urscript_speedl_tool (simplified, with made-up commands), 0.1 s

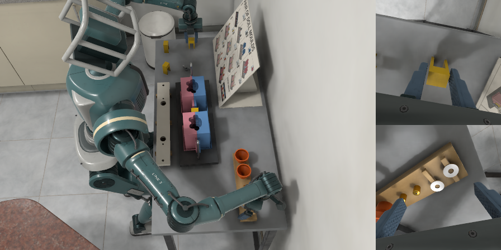R 141 1314 519, -29 95 10, -31 1 -95, 110. L -51 1330 1369, 0 100 0, 100 0 -2, 35. Base. Camera 1378, -4 84 55, 100 5 0

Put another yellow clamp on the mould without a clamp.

right: speedl(in_tool([0.000, 0.000, 0.000, 0.00, 0.00, 0.00]), a=5)
right: rq_move(0)
left: speedl(in_tool([0.000, 0.000, 0.000, 0.00, 0.00, 0.00]), a=5)
left: rq_move(252)
set_base([0.000, 0.000, 0.00])
